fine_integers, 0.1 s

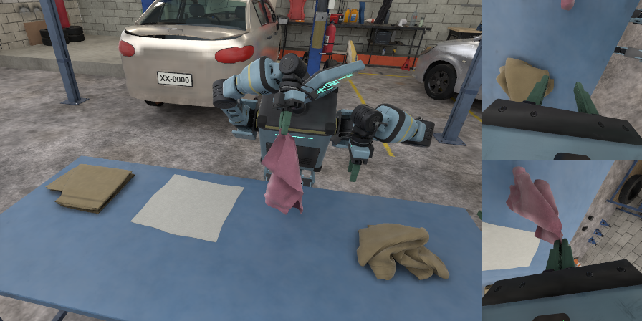R 560 -35 1196, 55 -2 -84, 69 59 43, 3. L 506 214 1039, -2 0 -100, -100 -1 2, 50. Base. Camera 1420 2 1588, -84 -17 -51, -21 98 2
55997,-3471,119573,11869,23093,3218,257,50617,21406,103908,22260,-22047,-205,5024,0,0,0

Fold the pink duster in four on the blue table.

56247,-2712,121590,10448,22625,3591,0,50162,22299,103904,22247,-22063,-205,5024,-2,-6,0
